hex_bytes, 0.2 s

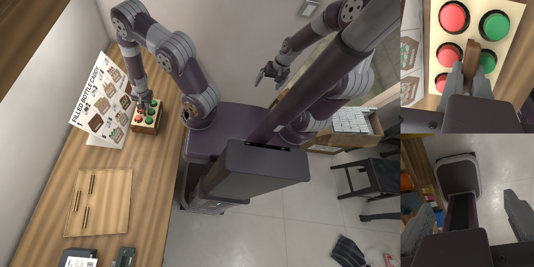R 406 685 595, 0 100 0, 99 0 -11, 94. L -188 870 546, -1 100 0, 99 1 -11, 15. Base. Camera 1019, 11 90 42, 99 -12 0

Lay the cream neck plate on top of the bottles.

8008008008008008000008007FC7FA800800800FFA800800800
